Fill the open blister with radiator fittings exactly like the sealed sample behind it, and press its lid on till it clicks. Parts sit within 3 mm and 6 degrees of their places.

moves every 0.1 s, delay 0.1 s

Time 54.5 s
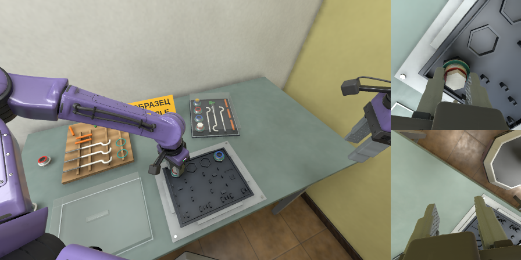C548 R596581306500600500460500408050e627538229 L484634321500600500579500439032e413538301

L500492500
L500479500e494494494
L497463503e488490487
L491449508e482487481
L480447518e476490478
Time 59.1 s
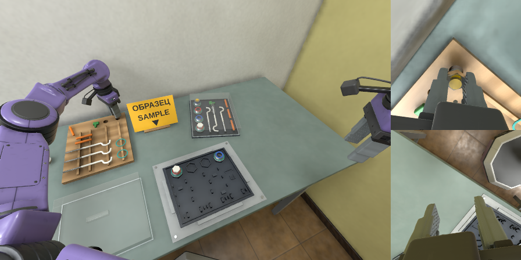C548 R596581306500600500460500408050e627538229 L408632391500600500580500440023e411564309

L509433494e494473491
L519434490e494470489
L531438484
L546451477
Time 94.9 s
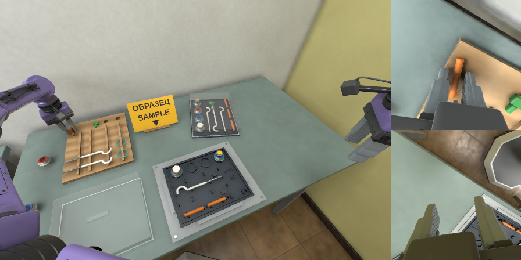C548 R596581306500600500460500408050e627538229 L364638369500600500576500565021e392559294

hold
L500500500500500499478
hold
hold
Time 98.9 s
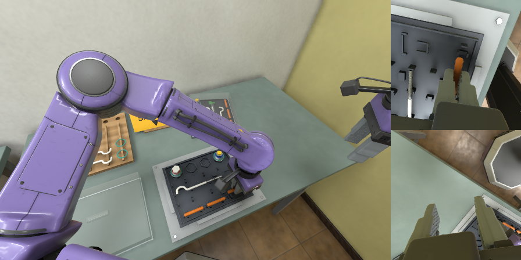C548 R595581306500600500460500408050e627538230 L535632302499600501540501408008e461538306

hold
hold
hold
L502506500
L502512500
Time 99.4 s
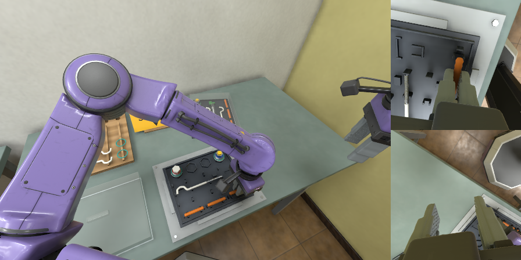C548 R596581306500600500460500408050e627538230 L536633302500600500538500408008e462539306

L502516500
L501516500
L500511501
L500506500
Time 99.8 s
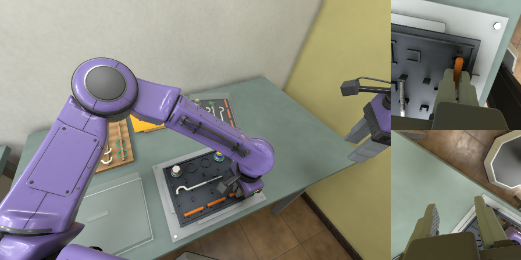C548 R596581306500600500460500408050e627538229 L537637302500600500538500408008e464541306

hold
hold
hold
L500501500500500500510
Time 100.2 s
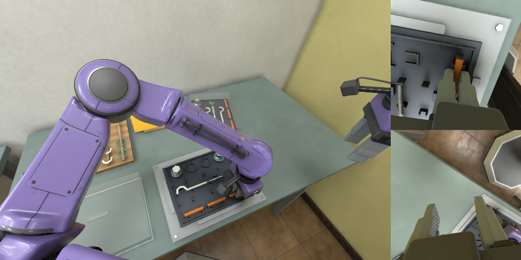C548 R596581306500600500460500408050e627538230 L537638302500600500539500408008e464541307

hold
hold
hold
L499498500
L499488500
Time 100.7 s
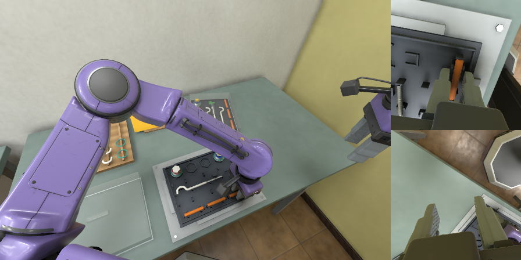C548 R596581306500600500460500408050e627538230 L537639302500600500539500408018e464541306

L497477501500499500500e490490498
L484471508500496500500e477484498
L468471516500491500500e463483500
L448480527500486500500e448482500
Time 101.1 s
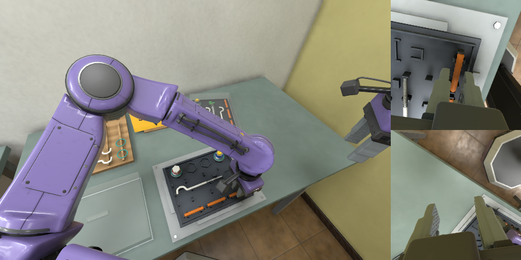C548 R596581306500600500460500408050e627538230 L536633303500600500540500408018e461539306

L434488534500482500519e438486500
L426495539500479500500e433490498
L422498541500478501500e431495495
L420500541499478501500e431498491
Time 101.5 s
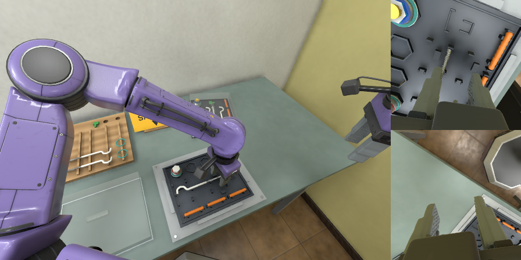C548 R596581306500600500460500408050e627538229 L518628312501600501555500416037e443533306

L420500541499478501500e433502487
L419500541500478501500e435505483
L419501540500477501500e439508480
L419501541500477501500e443511478
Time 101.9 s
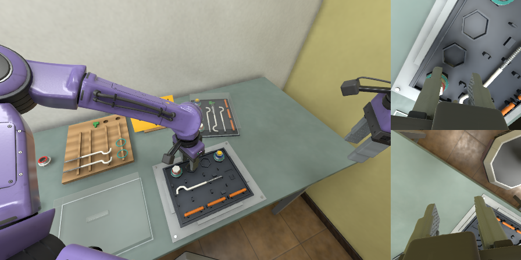C548 R596581306500600500460500408050e627538229 L493628325501600500573500432037e421534302

L420501541500477501500e448513478
L420500541500478501500e453515478
L419501541500478501500e459516478
L419501541500478501500e465517480
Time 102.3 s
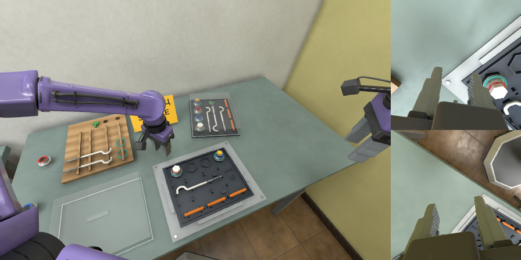C548 R596581306500600500460500408050e627538229 L468627338501600500588499452037e404538295

L419501542500478501500e471517483
L419501542500477501500e477515486
L419501542500477501500e483515491
L419501541500477501500e488514495
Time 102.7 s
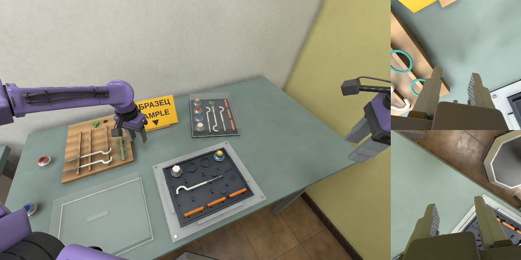C548 R596581306500600500460500408050e627538229 L442627351501600500597499474037e393543289

L419500541500478501500e493513500
L418500541500478501500e499512506
L419500542500478501500e505513512
L420501541501478501500
